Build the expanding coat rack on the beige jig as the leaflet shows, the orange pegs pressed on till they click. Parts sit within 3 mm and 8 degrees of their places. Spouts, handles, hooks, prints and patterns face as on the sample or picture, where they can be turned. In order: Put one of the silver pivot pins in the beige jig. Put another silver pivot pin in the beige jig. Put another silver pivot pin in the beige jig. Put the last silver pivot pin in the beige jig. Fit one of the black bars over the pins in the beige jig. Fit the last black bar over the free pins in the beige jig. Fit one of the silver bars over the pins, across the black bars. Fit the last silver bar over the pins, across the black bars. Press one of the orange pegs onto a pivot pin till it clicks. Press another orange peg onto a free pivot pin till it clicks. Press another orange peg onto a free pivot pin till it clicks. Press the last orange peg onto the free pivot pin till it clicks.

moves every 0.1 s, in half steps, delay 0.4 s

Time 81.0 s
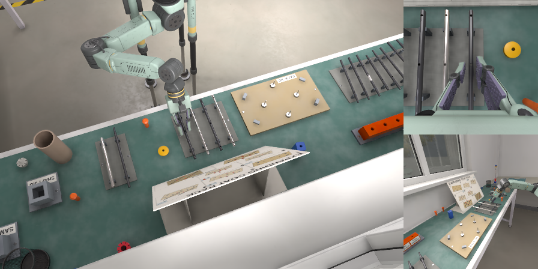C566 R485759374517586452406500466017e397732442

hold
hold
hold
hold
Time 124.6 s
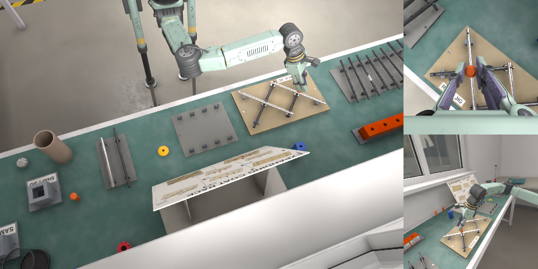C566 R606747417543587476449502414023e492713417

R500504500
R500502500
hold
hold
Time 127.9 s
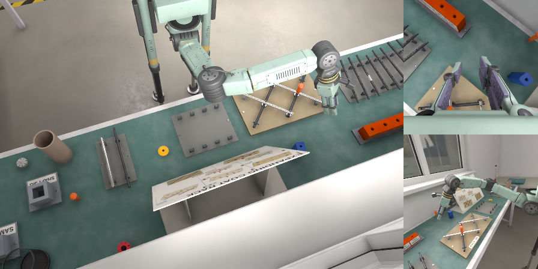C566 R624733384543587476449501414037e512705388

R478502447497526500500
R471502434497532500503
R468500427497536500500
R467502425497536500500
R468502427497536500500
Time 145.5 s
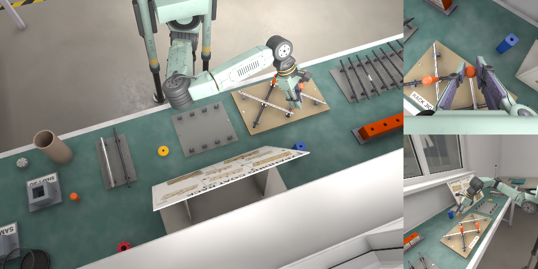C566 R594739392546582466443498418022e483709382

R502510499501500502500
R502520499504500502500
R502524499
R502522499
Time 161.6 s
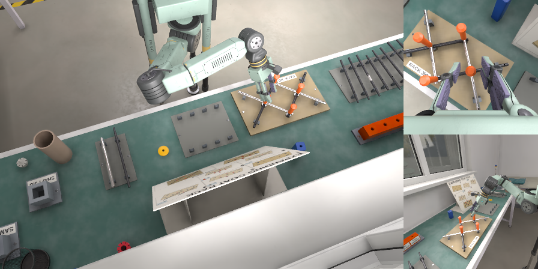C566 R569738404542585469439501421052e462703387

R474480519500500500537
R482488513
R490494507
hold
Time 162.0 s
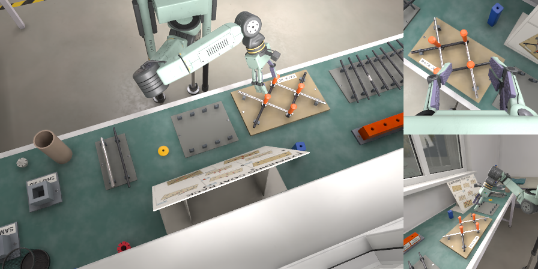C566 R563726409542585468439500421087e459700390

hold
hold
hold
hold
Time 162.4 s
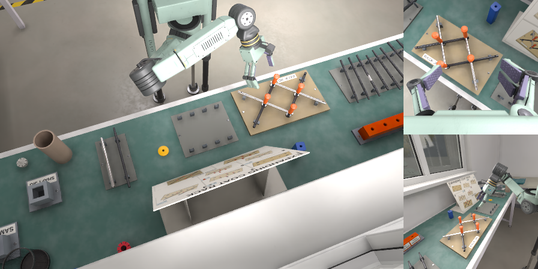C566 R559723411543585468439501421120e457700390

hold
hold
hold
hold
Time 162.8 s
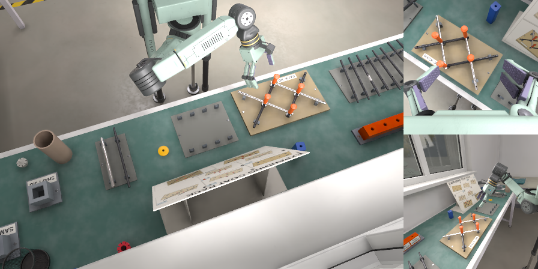C566 R559723411542585468439501421119e457700390

hold
hold
hold
hold
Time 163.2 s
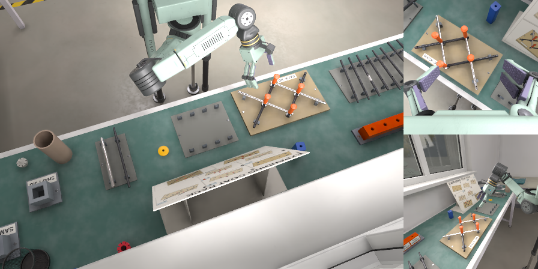C566 R559723411542585468439501421119e457700390

done
